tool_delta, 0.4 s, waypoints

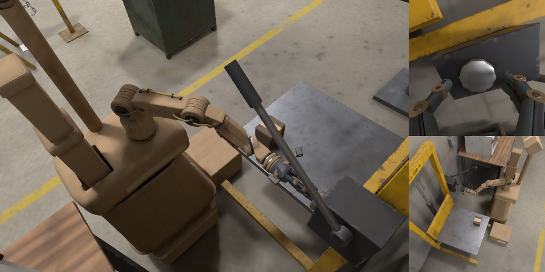R 203 749 323, 64 -1 -76, -20 -97 -16, 71, tips 0 -43 122, 10 42 123, -10 42 123. Camera 1619, -10 80 59, 99 12 0

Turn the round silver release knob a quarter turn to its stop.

R499500523500500500494t500504500i500495500m500495500
